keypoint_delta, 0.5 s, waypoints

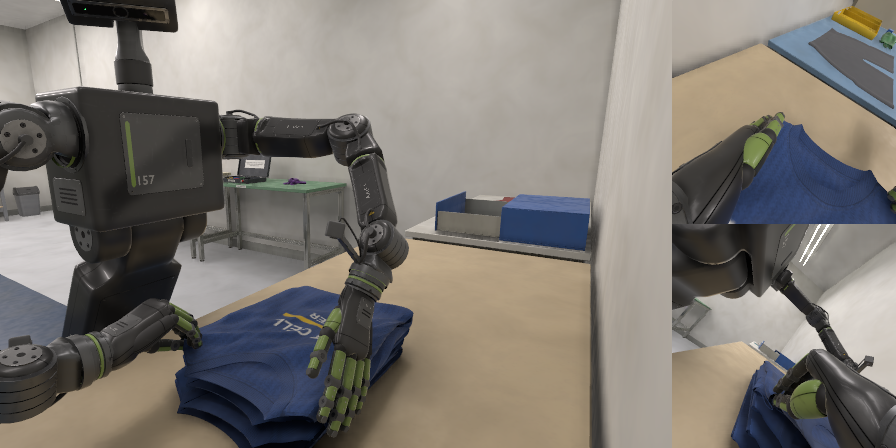R -248 310 570, 40 67 63, 37 -75 56, 0, tips 15 40 125, 22 52 126, 4 48 126, -13 47 122, -28 49 110. L -51 322 515, -74 67 8, -24 -38 89, 30, tips 55 -104 75, 27 -144 97, 5 -154 102, -17 -145 97, -40 -123 85. Base. Camera 1202, 0 21 98, 100 0 0

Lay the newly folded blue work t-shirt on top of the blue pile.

R494498503t502521492i498488495m501493496r500500500l500500500 L499499501501502496499498504t499500500i500500500m500500500r500500500l499500500 B500500500
